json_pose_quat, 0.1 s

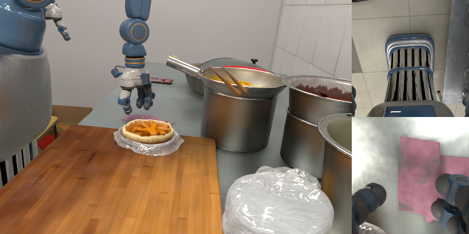R 132 -435 60, -3 -6 -100, 87 -49 1, 46, tips 0 -36 117, 15 33 118, -15 33 118. L 447 -22 211, 0 0 -100, 0 -100 0, 115, tips 0 72 116, 15 -71 117, -15 -71 117. Camera -788 -607 360, 94 5 -34, 8 -99 8
{"right": {"position": [0.132, -0.435, 0.060], "rotation": [0.021, 0.863, 0.504, -0.027], "gripper": 0.046, "thumb": [0.000, -0.036, 0.117], "index": [0.015, 0.033, 0.118], "middle": [-0.015, 0.033, 0.118]}, "left": {"position": [0.447, -0.022, 0.211], "rotation": [0.000, -1.000, 0.000, 0.000], "gripper": 0.115, "thumb": [0.000, 0.072, 0.116], "index": [0.015, -0.071, 0.117], "middle": [-0.015, -0.071, 0.117]}}

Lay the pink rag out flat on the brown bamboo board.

{"right": {"position": [0.129, -0.438, 0.058], "thumb": [0.000, -0.035, 0.117], "index": [0.015, 0.034, 0.118], "middle": [-0.015, 0.034, 0.118]}, "left": {"position": [0.447, -0.021, 0.211]}}
